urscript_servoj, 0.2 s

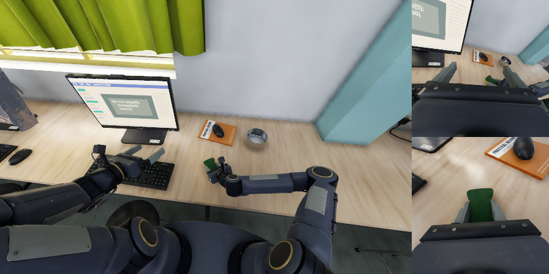R joints 34 92 51 122 12 -60 82, 464 30 25, 67 45 -59, 56 -83 0, 47. L joints 40 -13 -7 149 92 52 47, 354 258 290, 89 -35 -30, -26 -92 30, 110. Torso joints 504. Camera 49 10 754, 64 8 -76, 12 -99 0
servoj([0.5957, 1.6091, 0.8850, 2.1262, 0.2118, -1.0516, 1.4274]) # right
rq_move(146) # right
servoj([0.6909, -0.2288, -0.1283, 2.5972, 1.5977, 0.9095, 0.8266]) # left
rq_move(0) # left
set_torso([0.504])

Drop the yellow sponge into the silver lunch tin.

servoj([0.5422, 1.6576, 0.9001, 2.1036, 0.2182, -1.0982, 1.4249]) # right
rq_move(149) # right
servoj([0.6910, -0.2277, -0.1287, 2.5969, 1.5977, 0.9102, 0.8260]) # left
